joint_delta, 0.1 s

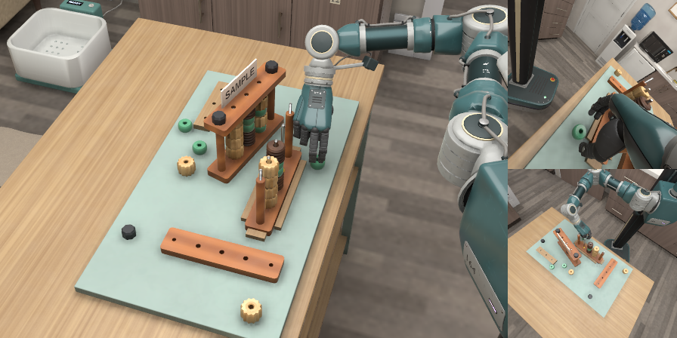R joints 91 122 -99 106 124 -81 -92, 215 -474 78, 1 0 -100, 35 94 0, 53, tips 15 13 125, 24 80 125, 6 81 125, -10 41 66, -21 39 60. Torso joints 628. Base. Camera 553 494 1064, -14 -68 -72, -98 20 0

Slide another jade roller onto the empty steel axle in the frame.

R505495460493493525481489t500506500i500495500m500495500r500500500l500500500 B500500500
